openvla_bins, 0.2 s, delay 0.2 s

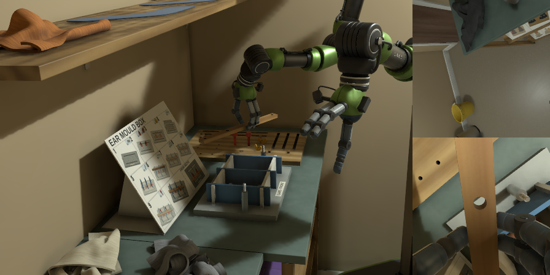R 137 -47 1775, 9 96 28, 67 15 -72, 20, tips 0 -18 144, 12 19 146, -12 19 146. L 241 24 1050, -48 84 -25, 53 51 68, 126, tips 0 75 145, 12 -74 147, -12 -74 147. Base. Camera 690, -5 -95 -31

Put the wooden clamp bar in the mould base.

132 142 96 126 101 120 10 128 128 128 128 128 128 128 128 128 128 128 128 128 128 128 255 128 128 128 128 128 128 128 128 128 128 128 128
